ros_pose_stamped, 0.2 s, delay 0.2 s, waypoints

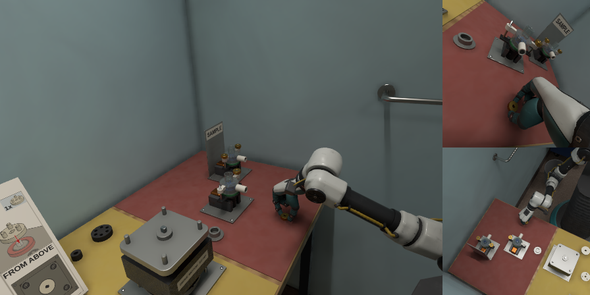R 459 -361 17, 0 -1 -100, 94 -34 0, 10, tips 15 28 124, 16 63 125, 6 44 70, -9 40 62, -21 40 56. Base. Camera 232 261 526, 53 -75 -40, -83 -55 -7
pose: {position: {x: 0.4595, y: -0.3608, z: 0.0166}, orientation: {x: 0.818, y: 0.576, z: -0.001, w: 0.003}}
gripper: {position: 0.0100}
thumb: {thumb_x: 0.0152, thumb_y: 0.0282, thumb_z: 0.1239}
index: {index_x: 0.0155, index_y: 0.0625, index_z: 0.1252}
middle: {middle_x: 0.0064, middle_y: 0.0439, middle_z: 0.0698}
ring: {ring_x: -0.0095, ring_y: 0.0401, ring_z: 0.0618}
little: {little_x: -0.0209, little_y: 0.0396, little_z: 0.0561}
base: {forward: 0.0000, left: 0.0000, turn_left: 0.000}

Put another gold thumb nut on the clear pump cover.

pose: {position: {x: 0.4603, y: -0.3602, z: 0.0369}, orientation: {x: 0.818, y: 0.576, z: -0.001, w: 0.003}}
gripper: {position: 0.0000}
thumb: {thumb_x: 0.0157, thumb_y: 0.0349, thumb_z: 0.1227}
index: {index_x: 0.0164, index_y: 0.0566, index_z: 0.1233}
middle: {middle_x: 0.0064, middle_y: 0.0439, middle_z: 0.0651}
ring: {ring_x: -0.0095, ring_y: 0.0406, ring_z: 0.0586}
little: {little_x: -0.0211, little_y: 0.0407, little_z: 0.0528}
base: {forward: 0.0002, left: 0.0000, turn_left: 0.000}
